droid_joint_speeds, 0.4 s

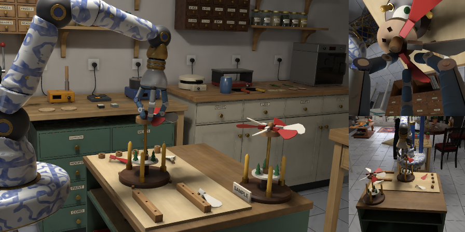R joints 18 17 20 91 -10 80 58, 479 -27 238, -12 -7 -99, 60 -80 -2, 31, tips 0 -26 146, 20 12 146, -19 11 146. Torso joints 539. Base. Camera 0 -1167 519, 43 87 -22, 90 -44 4

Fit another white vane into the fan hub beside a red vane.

[0.00, -0.01, 0.00, -0.04, 0.00, 0.05, -0.02, 0.83, 0.000, 0.016, -0.001, -0.005, -0.002, 0.000, 0.004, -0.003, -0.002, 0.000, 0.000, 0.000, 0.000]
